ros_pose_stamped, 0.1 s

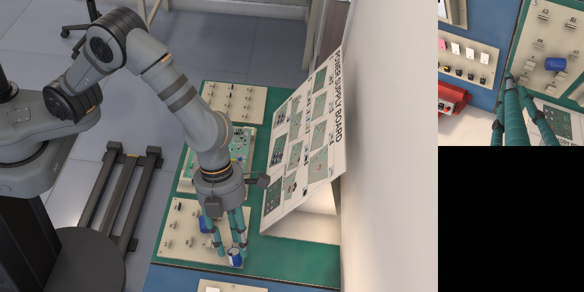R 603 -147 858, 21 -22 -95, -81 50 -30, 42. Base. Camera 656 -700 1775, -10 67 -73, 99 15 0
pose: {position: {x: 0.6035, y: -0.1465, z: 0.8584}, orientation: {x: -0.478, y: 0.865, z: -0.150, w: 0.038}}
gripper: {position: 0.0416}
base: {forward: 0.0000, left: 0.0000, turn_left: 0.000}

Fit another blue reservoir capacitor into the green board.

pose: {position: {x: 0.6036, y: -0.1485, z: 0.8544}, orientation: {x: -0.474, y: 0.867, z: -0.150, w: 0.038}}
